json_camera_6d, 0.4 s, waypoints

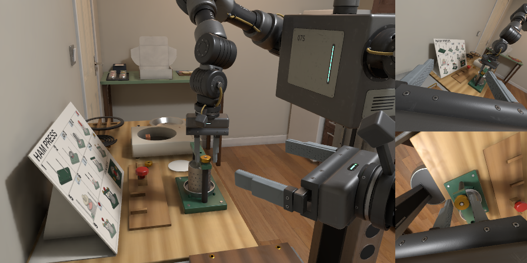R 23 71 870, -2 94 34, -100 -1 -3, 37. L 101 42 434, -70 -19 69, 71 -31 63, 110. Camera 1364, 2 -94 -34
{"right": {"position": [0.023, 0.071, 0.870], "rotation": [0.022, 0.339, -0.940, -1.000, -0.008, -0.027], "gripper": 0.037}, "left": {"position": [0.101, 0.042, 0.434], "rotation": [-0.094, -0.932, -0.350, 0.710, -0.309, 0.633], "gripper": 0.110}}

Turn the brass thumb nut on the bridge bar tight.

{"right": {"position": [0.023, 0.071, 0.870], "rotation": [0.814, 0.209, -0.541, -0.580, 0.268, -0.769], "gripper": 0.037}, "left": {"position": [0.101, 0.042, 0.434], "rotation": [-0.093, -0.932, -0.349, 0.710, -0.308, 0.633], "gripper": 0.110}}
